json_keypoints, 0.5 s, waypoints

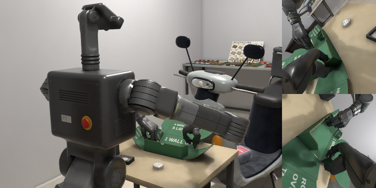R 538 -135 828, 44 1 -90, -1 100 0, 22, tips 15 29 124, 24 65 125, 7 65 125, -10 41 64, -22 39 58. L 458 72 803, 8 0 -100, -1 100 0, 0, tips 14 -40 123, 24 -52 125, 7 -52 126, -10 -43 56, -22 -42 51. Base. Camera -787 -795 1407, 79 58 -22, 58 -81 -4
{"right": {"points": [485.4, -135.6, 936.0, 538.4, -155.6, 828.2, 538.0, -113.9, 828.3], "thumb": [15.0, 28.6, 123.8], "index": [23.6, 65.3, 125.3], "middle": [6.6, 65.4, 125.2], "ring": [-10.4, 40.7, 64.0], "little": [-22.1, 39.4, 57.9]}, "left": {"points": [448.5, 72.7, 922.3, 458.2, 82.5, 802.7, 458.4, 62.5, 802.7], "thumb": [13.9, -40.5, 122.9], "index": [23.6, -51.6, 125.0], "middle": [6.8, -52.3, 125.7], "ring": [-9.8, -43.5, 55.6], "little": [-21.8, -41.6, 50.8]}, "base": [0.0, 0.0, 0.000]}

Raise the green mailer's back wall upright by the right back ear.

{"right": {"points": [502.3, -134.3, 932.3, 556.7, -154.4, 825.2, 556.3, -112.8, 825.2], "thumb": [15.0, 28.7, 123.8], "index": [23.7, 64.7, 125.3], "middle": [6.6, 65.5, 125.2], "ring": [-10.4, 40.7, 65.8], "little": [-21.1, 39.4, 59.5]}, "left": {"points": [447.8, 73.1, 917.0, 458.0, 83.7, 797.4, 458.2, 63.7, 797.4], "thumb": [22.9, -73.5, 104.9], "index": [18.9, -34.1, 116.4], "middle": [3.8, -30.3, 110.7], "ring": [-9.9, -43.7, 55.4], "little": [-21.4, -41.6, 50.8]}}
